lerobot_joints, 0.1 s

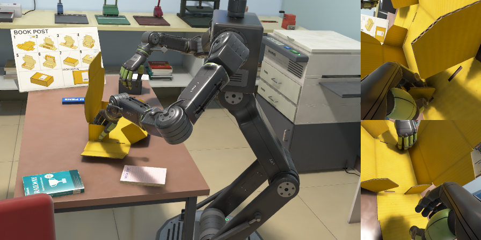R joints 21 56 -25 119 72 -65 -17, 411 -207 115, 4 5 -100, 57 82 6, 25, tips 15 27 124, 21 67 125, 4 67 125, -13 67 122, -28 69 109. L joints 39 48 -64 105 57 -41 -47, 475 131 23, 49 6 -87, -6 100 3, 0, tips 16 -43 122, 25 -55 125, 4 -54 123, -12 -52 120, -27 -53 109. Torso joints 432. Base. Camera 138 1577 762, 3 -91 -40, -100 -6 8
{"right_j1.pos": 20.7, "right_j2.pos": 55.6, "right_j3.pos": -25.4, "right_j4.pos": 118.7, "right_j5.pos": 72.3, "right_j6.pos": -65.2, "right_j7.pos": -17.1, "right_grip.pos": 26, "right_thumb_x.pos": 15.0, "right_thumb_y.pos": 27.1, "right_thumb_z.pos": 124.4, "right_index_x.pos": 21.0, "right_index_y.pos": 66.9, "right_index_z.pos": 125.5, "right_middle_x.pos": 3.7, "right_middle_y.pos": 66.8, "right_middle_z.pos": 125.1, "right_ring_x.pos": -13.0, "right_ring_y.pos": 67.3, "right_ring_z.pos": 121.7, "right_little_x.pos": -27.9, "right_little_y.pos": 69.3, "right_little_z.pos": 109.5, "left_j1.pos": 39.3, "left_j2.pos": 47.6, "left_j3.pos": -63.6, "left_j4.pos": 104.9, "left_j5.pos": 57.5, "left_j6.pos": -40.6, "left_j7.pos": -47.0, "left_grip.pos": 0, "left_thumb_x.pos": 16.1, "left_thumb_y.pos": -42.8, "left_thumb_z.pos": 122.3, "left_index_x.pos": 25.5, "left_index_y.pos": -55.4, "left_index_z.pos": 124.9, "left_middle_x.pos": 4.2, "left_middle_y.pos": -53.9, "left_middle_z.pos": 122.9, "left_ring_x.pos": -12.3, "left_ring_y.pos": -52.1, "left_ring_z.pos": 120.5, "left_little_x.pos": -26.8, "left_little_y.pos": -53.0, "left_little_z.pos": 108.5, "t1.pos": 432.1, "forward.pos": 0.0, "left.pos": 0.0, "turn_left.pos": 0.0}

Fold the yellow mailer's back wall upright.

{"right_j1.pos": 23.4, "right_j2.pos": 54.3, "right_j3.pos": -27.5, "right_j4.pos": 121.4, "right_j5.pos": 73.2, "right_j6.pos": -67.0, "right_j7.pos": -22.5, "right_grip.pos": 26, "right_thumb_x.pos": 15.1, "right_thumb_y.pos": 27.0, "right_thumb_z.pos": 124.0, "right_index_x.pos": 21.1, "right_index_y.pos": 67.4, "right_index_z.pos": 125.6, "right_middle_x.pos": 3.7, "right_middle_y.pos": 66.3, "right_middle_z.pos": 124.4, "right_ring_x.pos": -13.0, "right_ring_y.pos": 68.0, "right_ring_z.pos": 121.7, "right_little_x.pos": -27.9, "right_little_y.pos": 69.1, "right_little_z.pos": 109.4, "left_j1.pos": 42.4, "left_j2.pos": 46.1, "left_j3.pos": -64.8, "left_j4.pos": 100.2, "left_j5.pos": 67.7, "left_j6.pos": -44.7, "left_j7.pos": -51.4, "left_grip.pos": 0, "left_thumb_x.pos": 18.3, "left_thumb_y.pos": -69.8, "left_thumb_z.pos": 107.9, "left_index_x.pos": 19.8, "left_index_y.pos": -38.1, "left_index_z.pos": 116.7, "left_middle_x.pos": 4.3, "left_middle_y.pos": -49.4, "left_middle_z.pos": 121.3, "left_ring_x.pos": -11.9, "left_ring_y.pos": -49.4, "left_ring_z.pos": 119.5, "left_little_x.pos": -26.8, "left_little_y.pos": -53.1, "left_little_z.pos": 108.5, "t1.pos": 431.8, "forward.pos": 0.0, "left.pos": -0.1, "turn_left.pos": 0.0}
